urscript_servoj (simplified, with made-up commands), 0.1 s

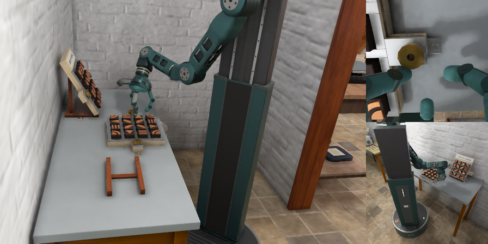R joints 104 25 74 39 -113 77, 42 -413 50, 0 0 -100, -98 -18 0, 46, tips 0 -30 152, 28 16 152, -27 16 153. Torso joints 733. Base. Camera 1215 411 637, -81 -41 -41, -49 87 9
servoj([1.8170, 0.4361, 1.2969, 0.6854, -1.9660, 1.3417])
rq_move(175)
set_thumb([0.000, -0.030, 0.152])
set_index([0.028, 0.016, 0.152])
set_middle([-0.027, 0.016, 0.153])
set_torso([0.733])
set_base([0.000, 0.000, 0.0000])

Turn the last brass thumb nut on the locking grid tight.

servoj([1.7989, 0.4120, 1.3349, 0.6923, -1.9695, 1.3669])
rq_move(173)
set_thumb([0.000, -0.031, 0.152])
set_index([0.028, 0.017, 0.153])
set_middle([-0.027, 0.016, 0.152])
set_base([0.000, 0.000, 0.0004])
